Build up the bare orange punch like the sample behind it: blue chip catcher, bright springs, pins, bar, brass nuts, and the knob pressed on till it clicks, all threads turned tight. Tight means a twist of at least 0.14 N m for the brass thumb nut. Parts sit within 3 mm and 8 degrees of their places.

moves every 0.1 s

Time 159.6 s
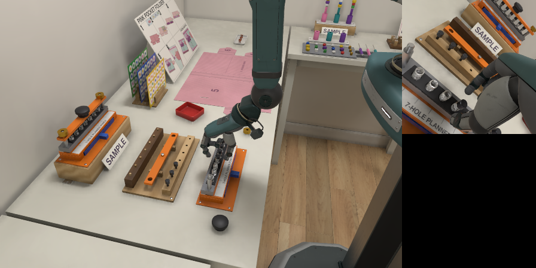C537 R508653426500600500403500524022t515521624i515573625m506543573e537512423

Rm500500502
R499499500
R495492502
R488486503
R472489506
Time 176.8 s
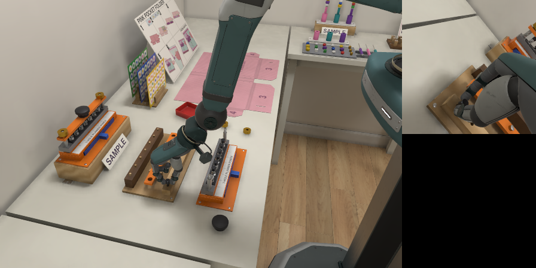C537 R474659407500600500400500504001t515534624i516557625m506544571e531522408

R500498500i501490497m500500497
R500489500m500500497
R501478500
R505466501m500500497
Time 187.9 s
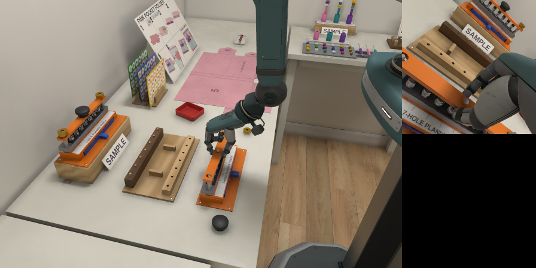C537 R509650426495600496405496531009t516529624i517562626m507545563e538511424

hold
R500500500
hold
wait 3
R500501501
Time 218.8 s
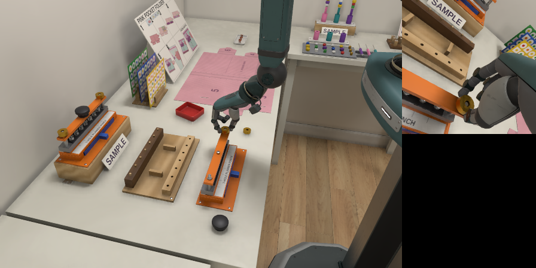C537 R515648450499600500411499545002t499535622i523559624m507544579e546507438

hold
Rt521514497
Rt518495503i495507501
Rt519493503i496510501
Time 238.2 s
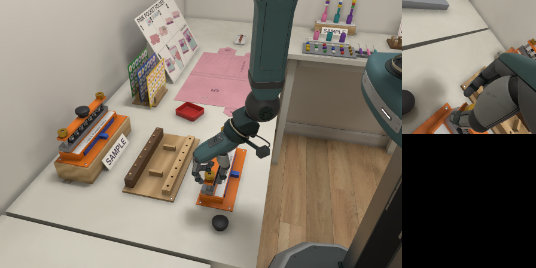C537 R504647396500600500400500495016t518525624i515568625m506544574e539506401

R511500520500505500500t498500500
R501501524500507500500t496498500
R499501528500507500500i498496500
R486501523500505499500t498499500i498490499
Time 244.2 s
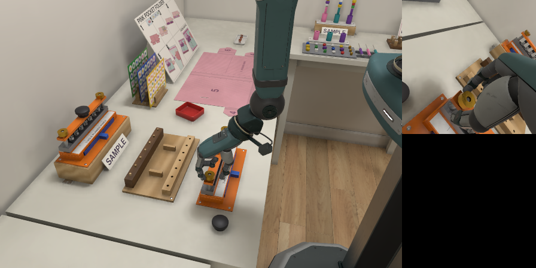C537 R504647402500600501400500501019t516525625i517574626m506544574e538507406

Ri496496499
R501500499i499497500
R497500495500499500500t500507500i501494500
R492500492500498500500t500506500i501498500
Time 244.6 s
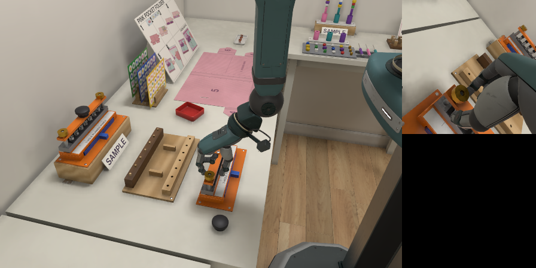C537 R504647404500600500400500502016t516526625i514570626m506544574e538507407

R492500490500497500500t500506499
Rt499506499
Rt500504499i500495499
Rt501510497i501489497m500500498
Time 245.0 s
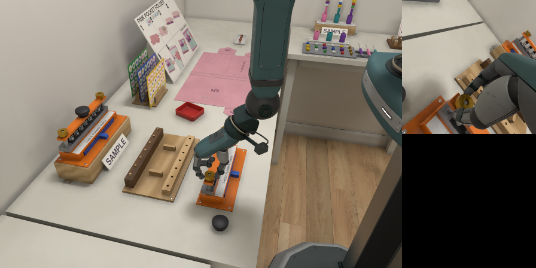C537 R503648401500600500400500499012t514529625i515568626m506544574e538507405

R499500501t502516495i502484496m500500497
R499500500t501518495i502484496m500500497
Rt501513497i502490498m500500497
Rt500511497i501492498m500500497
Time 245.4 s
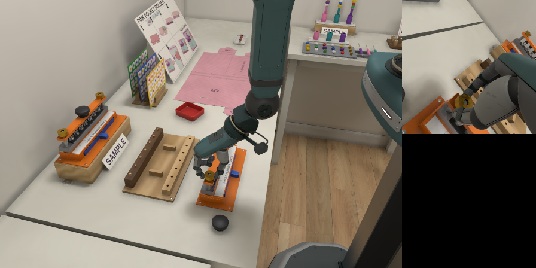C537 R503648401500600500400500500010t515530625i515566625m506544570e538507405

Rt500513496i501490497m500500497
Rt501509498i501492498m500500502
Rt500496500i500504500m500500504
Rt498496500i502505500m500500505
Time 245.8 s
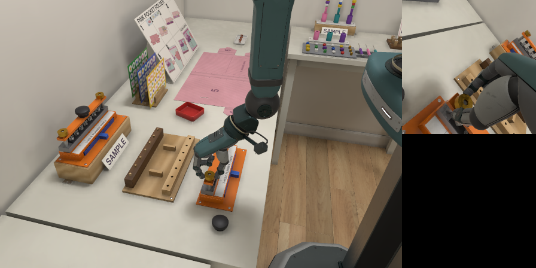C537 R502648401500600500400500500013t515527625i515567625m507543571e538507405

Rt493498500i507503500m500501504
Rt487502500i512498500m500501503
Rt485507500i514494500m500501503
Rt489508500i509492500
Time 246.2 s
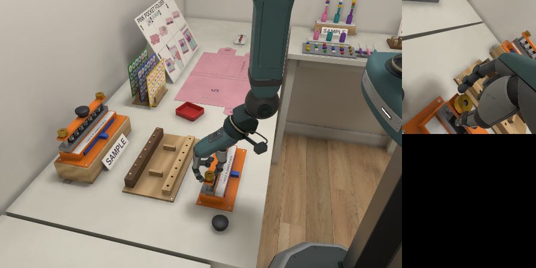C537 R502647401500600500400500500011t501529625i529566625m507544575e538507405

Rt499511500i501490499
Rt509515499i494486497m500500501
Rt513517498i492484495
Rt515511499i494488496
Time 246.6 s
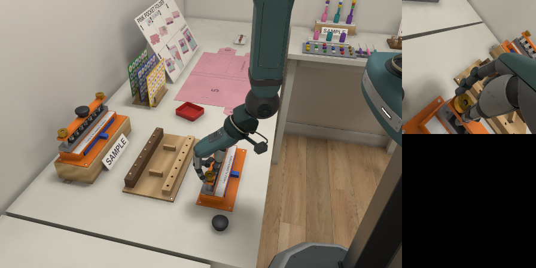C537 R502647401500600500400500500002t501535625i528559625m507545577e538507405

Ri494489496m500500501
Rt515511497i494489495
Rt515513496i494489495
Ri493488495
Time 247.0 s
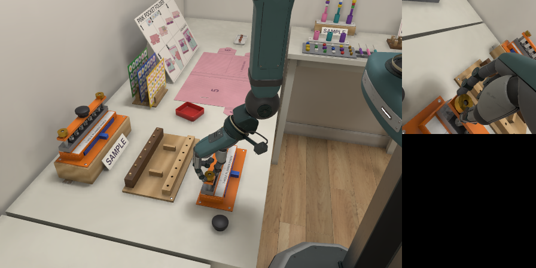C537 R502648401500600500400500499005t504533625i525560625m507545577e538507405

Rt515515495
Rt515516495i494488495
Rt516517495i496487495
hold
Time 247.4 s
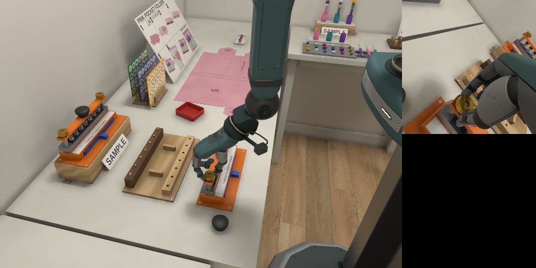C537 R502648400500600500400500499007t504531624i517562625m507545577e538507404

Rt512498500i497504500
Rt513495501i498507501
Rt511495500i498507500
Rt500498500i503504500
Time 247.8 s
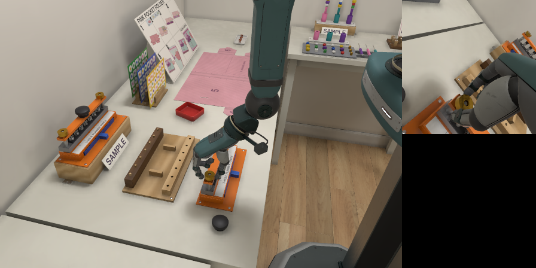C537 R502648401500600500400500499016t516526625i515569625m507545577e538507405

Rt489501500i510500500
Rt484505500i515495500
Rt485508500i513493500
Rt495510500i506491499m500500501
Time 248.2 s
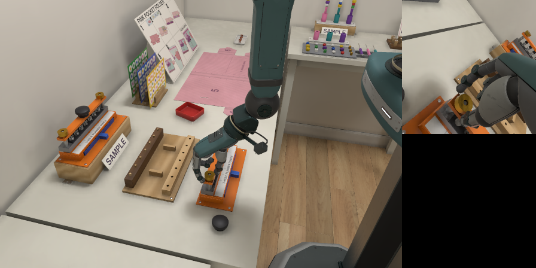C537 R502648401500600500400500500009t499530625i531564626m507545577e538507405

Rt505513499i497488497
Rt512517498i492484495
Rt515511499i493488497
hold
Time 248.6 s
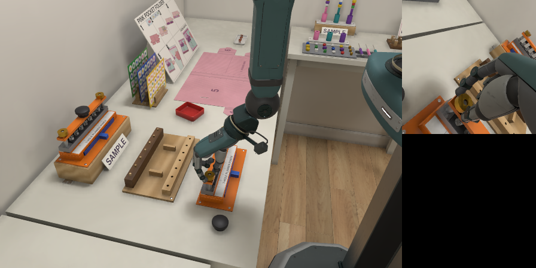C537 R502647401500600500400500500003t502534625i528559625m507545578e538507405

Rt514511498i494489496
Rt514512497i493489495
Rt515513496
Rt516514495i494488494
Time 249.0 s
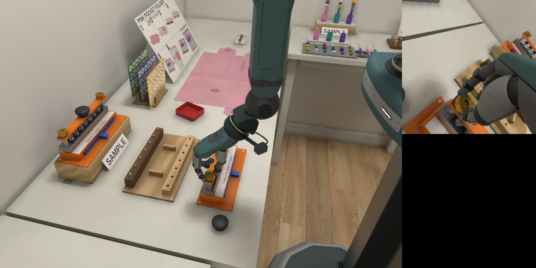C537 R502648401500600500400500499005t504532625i523560625m507545578e538507405

Rt516516495i495488495
Ri495487495
Rt516517495
Rt512516496i499487496
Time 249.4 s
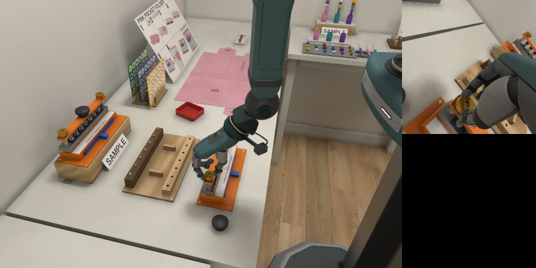C537 R502648400500600500400500499008t505530624i517562625m507545578e538507404

Rt512509498i499494498
Rt512499500i498504500
Rt512494500i497508500
hold
hold
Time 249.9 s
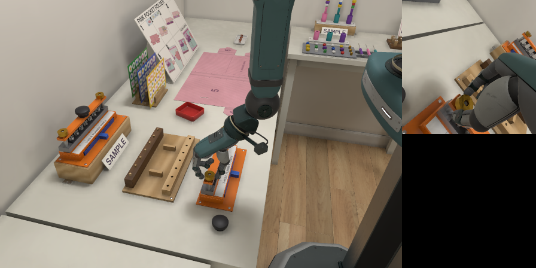C537 R502648401500600500400500499016t516526624i515569625m507545578e538507405

Rt500499500
Ri501501500
Ri500499500
Rt499500500m500499498
Rt499499500i500499500
Rt499497500i500503500m500499498
R500495499t500487500i500513500m500499498
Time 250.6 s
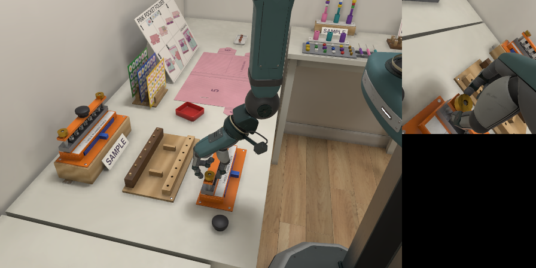C537 R502648401500600500400500500018t515524624i515570625m507544577e538507405

R501489496i500512500m500500498
R505489484500496500500t500491500
R510494469500492500500
R513501459500489500500
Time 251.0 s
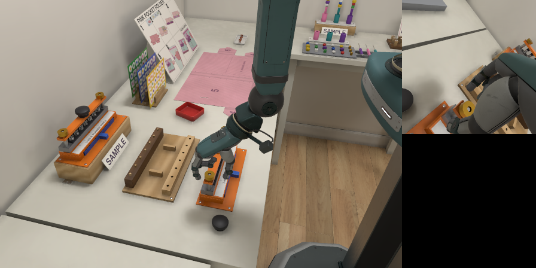C537 R505644395500600500400500494035t515512624i515581625m507544575e540504401

R513506456500488500500
R510516465500491500500
R506528478499494500500
R503531489
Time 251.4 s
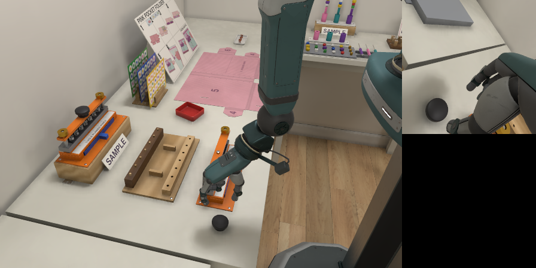C537 R509651381500600500402500481036t515512624i515582625m507544575e538510391

R501527496
R501516499
R501506500500500500500
hold
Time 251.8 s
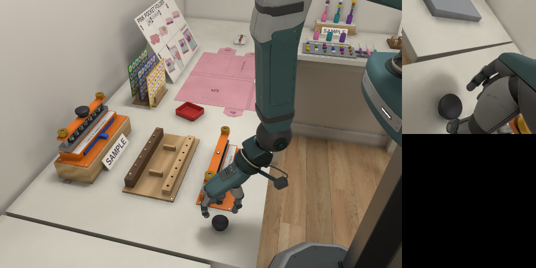C537 R509658380500600500402500480036t515512624i515582625m507544575e534517389

hold
R499507498500499500500
R499515496
R500518497
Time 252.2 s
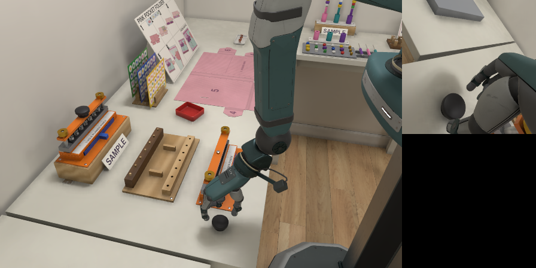C537 R509661379500600500402500479036t515512624i515582625m507544575e533520388

R500515499
R500509500
hold
hold
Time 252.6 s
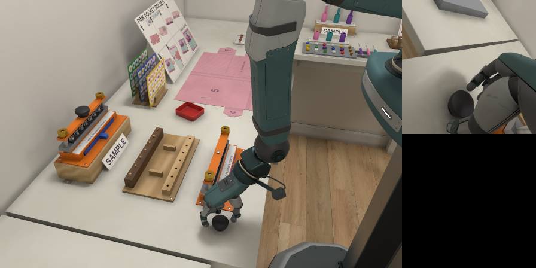C537 R509665379500600500402500479036t515512624i515582625m507544575e532525388

hold
Rt500506500i500495500
hold
Ri500495500
Rt500504500i500495500
